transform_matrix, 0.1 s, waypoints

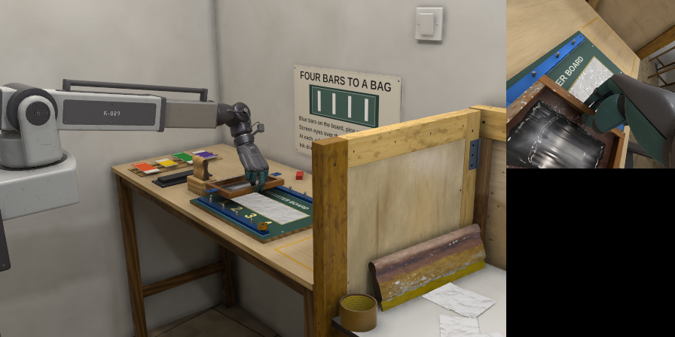R 695 -14 65, 0 20 -98, 0 -98 -20, 10, tips 14 35 122, 23 60 122, 6 60 122, -8 28 64, -17 31 56. Base. Camera -258 -1422 645, 53 79 -29, 82 -57 -4
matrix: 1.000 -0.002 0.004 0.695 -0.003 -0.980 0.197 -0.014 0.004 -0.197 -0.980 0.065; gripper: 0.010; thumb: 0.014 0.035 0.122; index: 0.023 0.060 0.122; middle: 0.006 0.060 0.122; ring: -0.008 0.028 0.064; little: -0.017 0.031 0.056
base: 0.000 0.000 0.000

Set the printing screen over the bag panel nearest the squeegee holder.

matrix: 1.000 -0.002 0.004 0.694 -0.002 -0.980 0.200 -0.012 0.003 -0.200 -0.980 0.052; gripper: 0.000; thumb: 0.016 0.056 0.113; index: 0.022 0.051 0.120; middle: 0.005 0.050 0.118; ring: -0.008 0.028 0.063; little: -0.016 0.032 0.057
